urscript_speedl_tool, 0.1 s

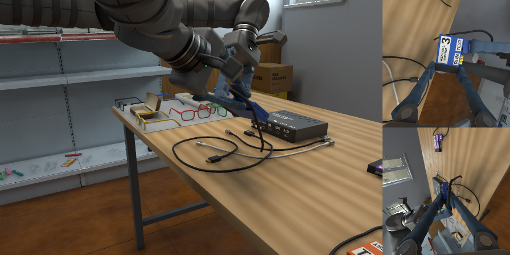R 88 125 576, 58 58 57, -43 82 -38, 8. L 83 155 667, -25 78 -57, -63 -58 -52, 58. Camera 334, -1 30 95, 100 3 0

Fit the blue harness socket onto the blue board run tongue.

speedl(in_tool([-0.019, 0.000, -0.004, -0.06, 0.43, -0.07]), a=5) # right
rq_move(255) # right
speedl(in_tool([0.000, 0.000, 0.000, 0.00, 0.00, 0.00]), a=5) # left
rq_move(162) # left
